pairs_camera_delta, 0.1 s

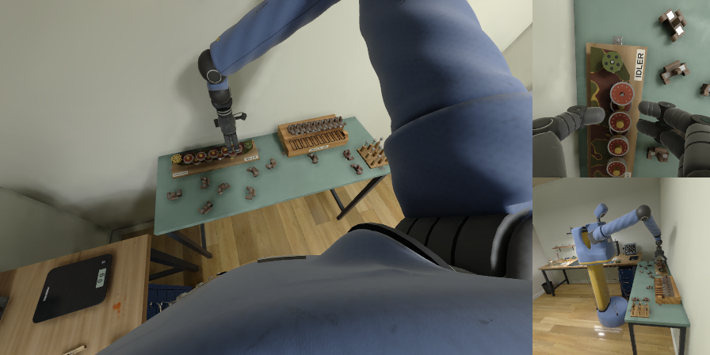R -163 -159 849, 0 54 84, 28 81 -51, 47, tips 0 -35 159, 15 34 160, -15 34 160. Base. Head -16 57. Camera 1527, 0 -54 -84

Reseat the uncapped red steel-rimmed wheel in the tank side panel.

position x=+17 y=+1 z=+13 rotation rx=+0.1 ry=+0.3 rz=-0.2 grip=+1 thumb thumb_x=+0 thumb_y=+0 thumb_z=+0 index index_x=+0 index_y=+0 index_z=+0 middle middle_x=+0 middle_y=+0 middle_z=+0 | base forward=+0 left=+0 turn_left=+0.0
